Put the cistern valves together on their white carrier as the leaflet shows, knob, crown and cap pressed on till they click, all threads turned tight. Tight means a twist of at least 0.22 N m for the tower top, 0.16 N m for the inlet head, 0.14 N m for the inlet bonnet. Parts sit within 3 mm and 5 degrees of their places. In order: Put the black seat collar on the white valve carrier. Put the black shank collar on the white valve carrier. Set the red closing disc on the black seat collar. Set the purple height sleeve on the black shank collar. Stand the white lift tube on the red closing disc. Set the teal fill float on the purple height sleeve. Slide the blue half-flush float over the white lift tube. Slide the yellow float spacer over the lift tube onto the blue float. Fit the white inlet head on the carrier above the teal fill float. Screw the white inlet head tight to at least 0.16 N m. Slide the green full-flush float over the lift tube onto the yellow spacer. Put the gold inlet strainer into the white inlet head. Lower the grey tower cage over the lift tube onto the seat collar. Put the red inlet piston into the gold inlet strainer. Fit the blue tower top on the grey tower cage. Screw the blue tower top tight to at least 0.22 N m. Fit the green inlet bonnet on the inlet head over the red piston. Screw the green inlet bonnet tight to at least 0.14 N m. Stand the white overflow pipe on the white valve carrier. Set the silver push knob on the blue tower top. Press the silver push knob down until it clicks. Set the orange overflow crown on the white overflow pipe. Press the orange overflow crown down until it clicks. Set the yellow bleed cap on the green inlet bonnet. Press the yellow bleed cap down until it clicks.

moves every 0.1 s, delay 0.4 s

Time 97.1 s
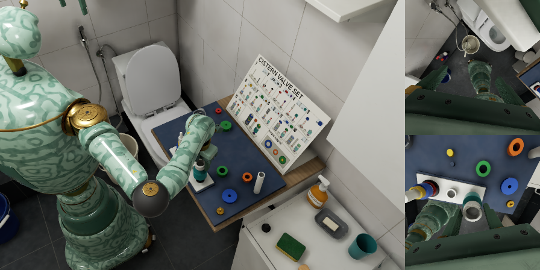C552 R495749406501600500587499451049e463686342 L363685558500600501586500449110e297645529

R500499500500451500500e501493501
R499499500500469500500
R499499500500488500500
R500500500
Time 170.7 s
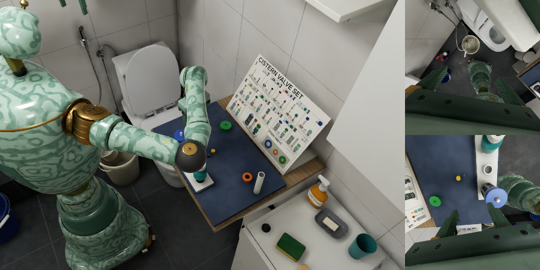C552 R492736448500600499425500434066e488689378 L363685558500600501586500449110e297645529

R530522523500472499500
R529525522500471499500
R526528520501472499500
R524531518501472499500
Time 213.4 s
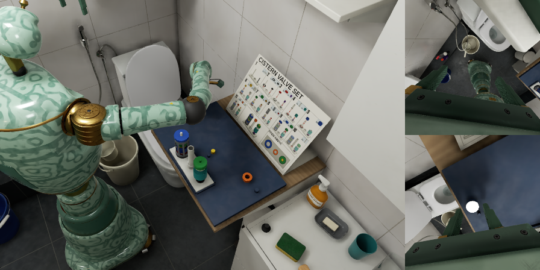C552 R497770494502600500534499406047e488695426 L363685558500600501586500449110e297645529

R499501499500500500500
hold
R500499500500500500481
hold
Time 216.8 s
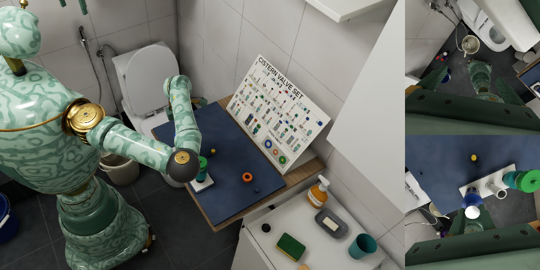C552 R477738437501600500533500406031e483686366 L363685558500600501586500449110e297645529

R500505500
R499506500
R499506500
R500507499
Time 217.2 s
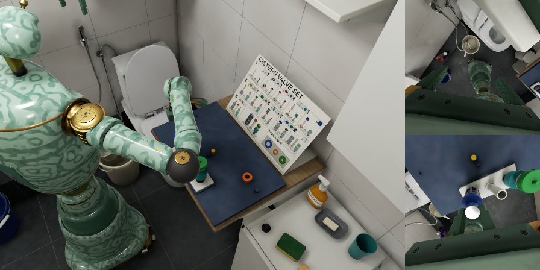C552 R477739437501600500533500406031e483686366 L363685558500600501586500449110e297645529

hold
hold
R500500500
hold
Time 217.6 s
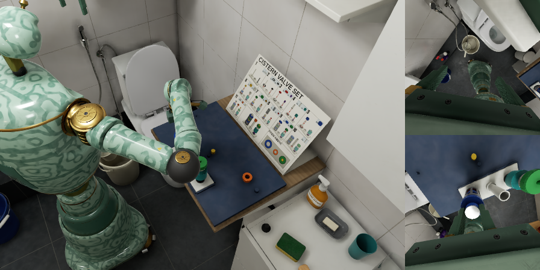C552 R477742438501600500533499406031e483686366 L363685558500600501586500449110e297645529

R500500500500500500510
hold
hold
hold
R499498500
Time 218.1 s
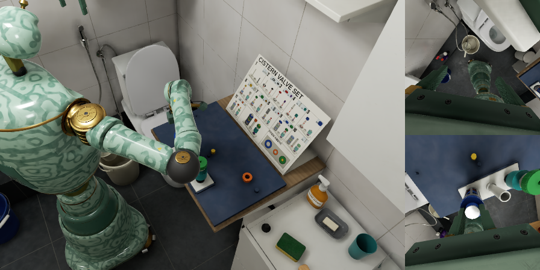C552 R477742437501600500533500406031e483686366 L363685558500600501586500449110e297645529

R499491499
R500485499
R500488499
hold
hold
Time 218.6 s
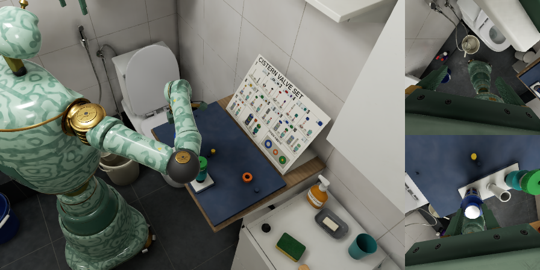C552 R477742437501600500533500406041e483686366 L363685558500600501586500449110e297645529

R500500500500500500468
hold
hold
hold
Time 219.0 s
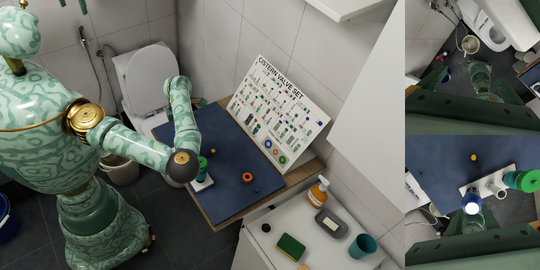C552 R477738437501600500533500406041e483686366 L363685558500600501586500449110e297645529

hold
R500504500
R500507500
R500508500
R500509500
R500512500
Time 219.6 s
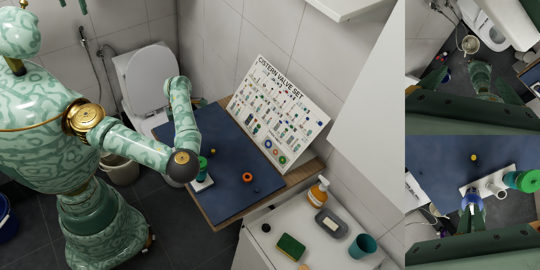C552 R477738437501600500533500406008e483686366 L363685558500600501586500449110e297645529

R500514500
hold
hold
R500506499
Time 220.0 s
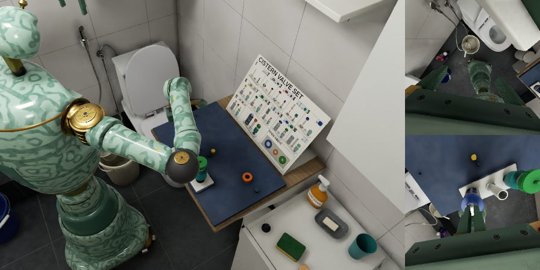C552 R477740437501600500533500406008e483686366 L362685558500600501586500449110e297645529

R501498499
R506493497
R513491494
R524496488e493503488
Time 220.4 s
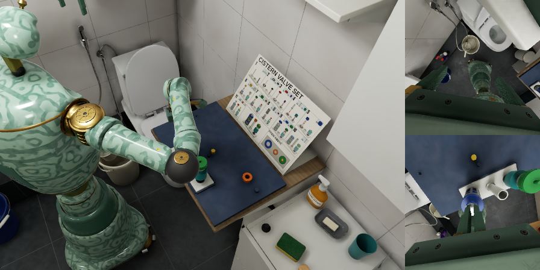C552 R477740437501600500533500406008e483686366 L362685557500600501586500449110e297645529

R535503484500500500514e491506485 Le499501500
R542509481
R545512480500500500517
R546515479
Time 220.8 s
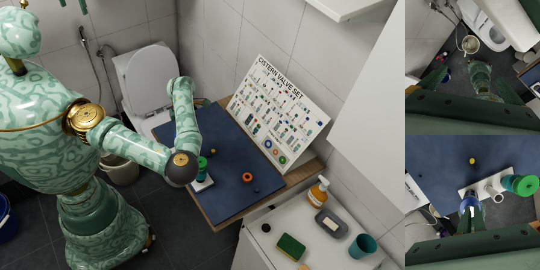C552 R481737436501600500533500406008e482686365 L363685558500600501586500449110e297645529

R545516480500500499513
R545518480
R545520479500500499507
R544521480
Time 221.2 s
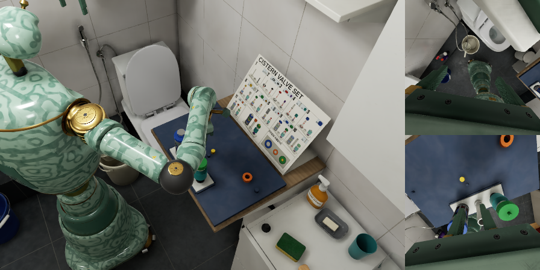C552 R498742427500600500533500406033e479687359 L363685558500600501586500449110e297645529

R543521481
R543524481
R541526482
R536528485
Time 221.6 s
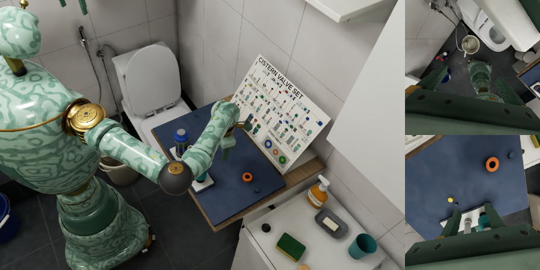C552 R517749418500600500533500406053e478687358 L363685558500600501586500449110e297645529

R530527488
R519523492
R509517496
R503508499
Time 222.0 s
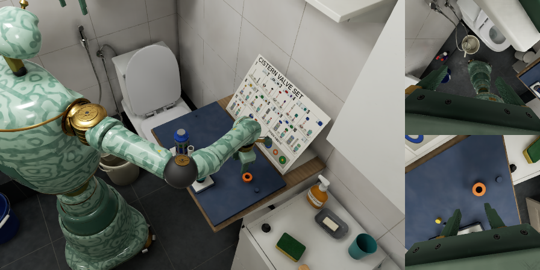C552 R534760409500600499533499406053e481687363 L363685558500600501586500449110e297645529

hold
hold
hold
hold
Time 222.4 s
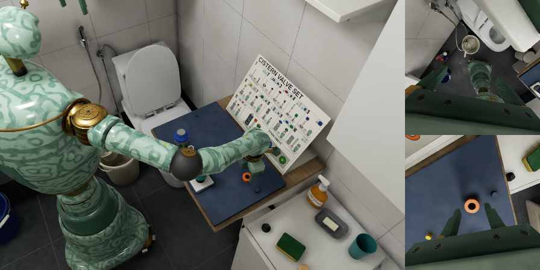C552 R541768406501600499533499406053e484688369 L363685558500600501586500449110e297645529

R499500500
R499501501
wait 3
R499507499
R499515499
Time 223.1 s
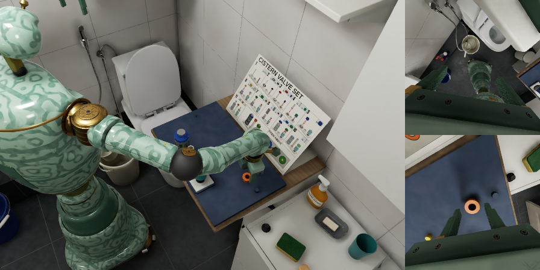C552 R541769406501600499533499406053e485689370 L363685558500600501586500449110e297645529

R499516500
R500511500
hold
R500501500
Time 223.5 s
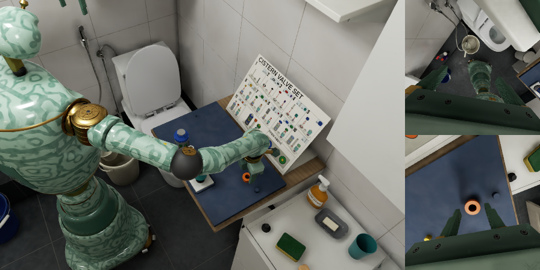C552 R541771406501600499533499406053e485689370 L363685558500600501586500449110e297645529

hold
R499500499500500500480
hold
hold
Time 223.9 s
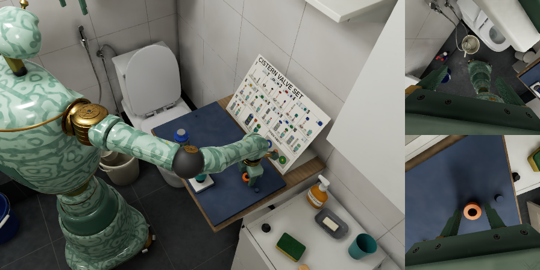C552 R541775406501600499534499406053e485690372 L363685558500600501586500449110e297645529

R500499500
R500495500
R500487501500500500495
R494476501
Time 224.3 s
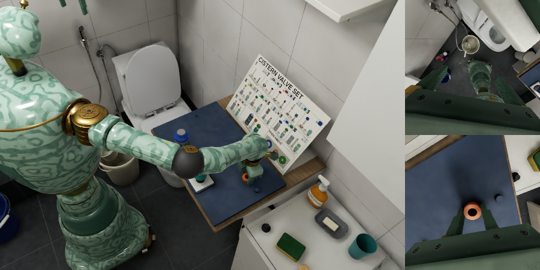C552 R541775406501600499534499406037e485690372 L363685558500600501586500449110e297645529

R485466503
R474461505
R465460508
R458463510
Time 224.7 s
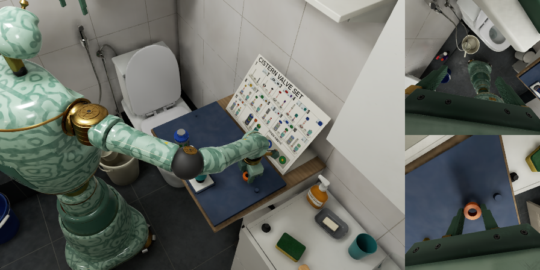C552 R541771407501600499534499406037e485689371 L363685558500600501586500449110e297645529

R455465510
R453468510
R452471511e490500486
R450473512e492502490
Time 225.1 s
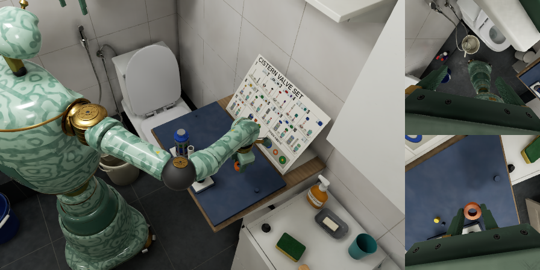C552 R529756410502600499533499406037e480687361 L363685558500600501586500449110e297645529

R449475512
R448481511
R451489510
R461498509
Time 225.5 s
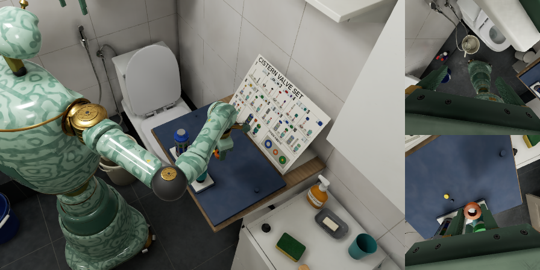C552 R510743415502600500533499406037e474686353 L363685558500600501586500449110e297645529

R477507505
R489509502
R496505501
R499501500
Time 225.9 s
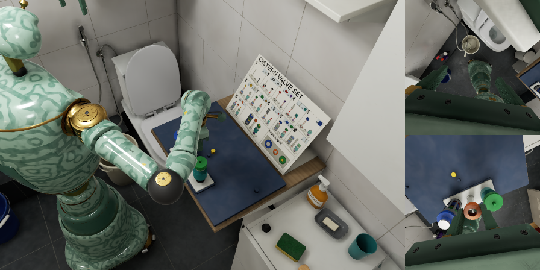C552 R490736420502600500533499406037e472686351 L363685558500600501586500449110e297645529

hold
hold
R500500500
hold
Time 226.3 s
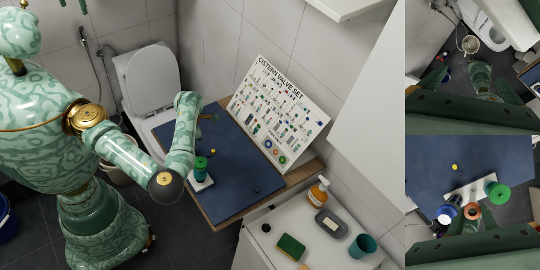C552 R486739421500600500533500406037e472686351 L363685558500600501586500449110e297645529

hold
R501499499
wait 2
R499500500
R499500500500500501500
R501501501497500505500
R502502501494500510500
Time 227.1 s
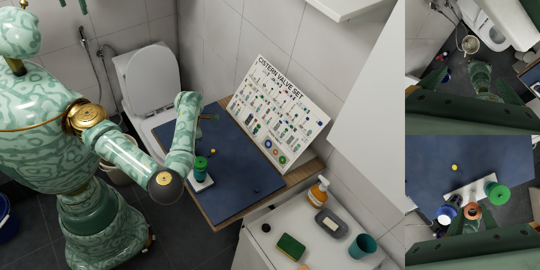C552 R486739421500600500533500406037e472686351 L363685558500600501586500449110e297645529

R502503501492500512500
R502504501493500511500
R500503500496500506500
R499502499499500502500
R497500498
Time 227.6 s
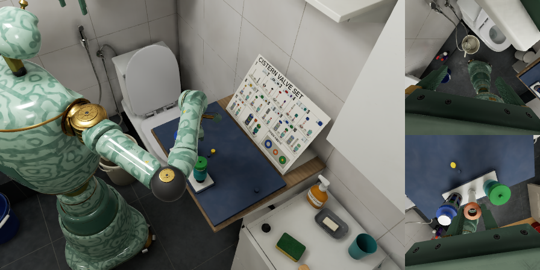C552 R487739421493600496533498406037e475685354 L363685558500600501586500449110e297645529

R496500498
R497500498502500497500
R499501499503500494500
R499501499505500492500e493505490
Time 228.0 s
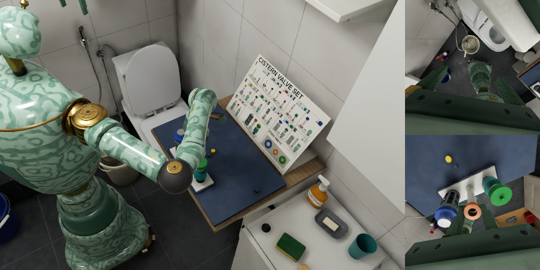C552 R487741421483598489534496406037e478685358 L363685558500600501586500449110e297645529

R499502500505500492500
R500502500505500492500
R500503500504500493500
R501503500503500495500
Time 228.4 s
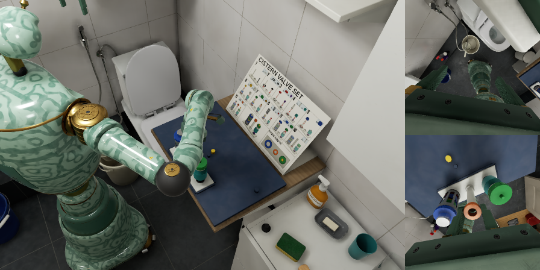C552 R486741421487599492534497406037e476685356 L363685558500600501586500449110e297645529

R500503500502500497500
R500502500
R500501500
hold
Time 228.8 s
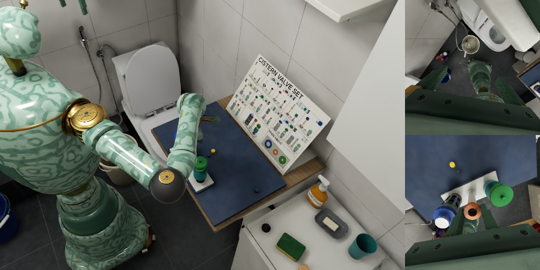C552 R486742421498600498533499406037e473687352 L363685558500600501586500449110e297645529

hold
R500500500500500500510
hold
hold
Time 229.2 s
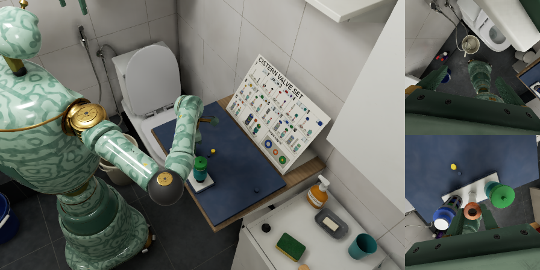C552 R486743421501600500533500406037e472687351 L363685558500600501586500449110e297645529

R500500500
R500496500
R500488499
R500486499
R499492500
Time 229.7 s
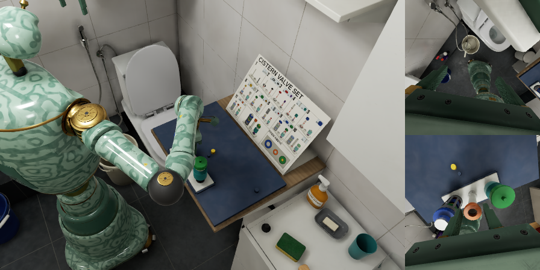C552 R486743421501600500533500406047e472687351 L363685558500600501586500449110e297645529

hold
R500499500
R500499499500500500470
hold
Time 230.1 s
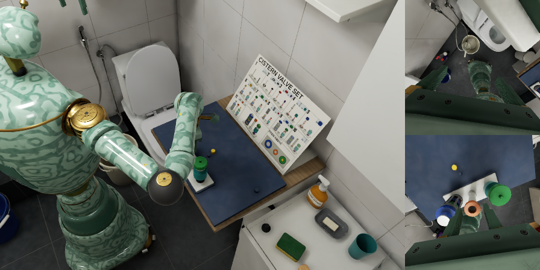C552 R486739421501600500533500406047e472686351 L363685558500600501586500449110e297645529

hold
R500500500
R500502500
R500506500
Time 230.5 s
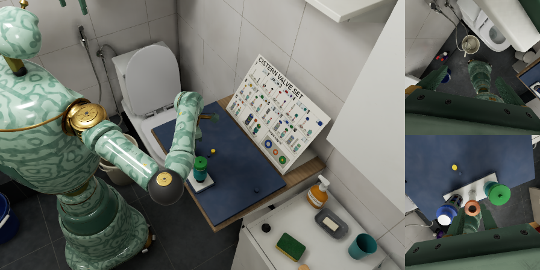C552 R486739421501600500533500406020e472686351 L363685558500600501586500449110e297645529

R500508500
R499508500
R500511499
R501514499
R501515499
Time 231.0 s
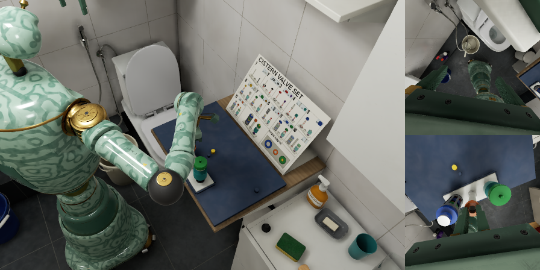C552 R486740421501600500533500406017e472686351 L363685558500600501586500449110e297645529

hold
hold
hold
R501516499
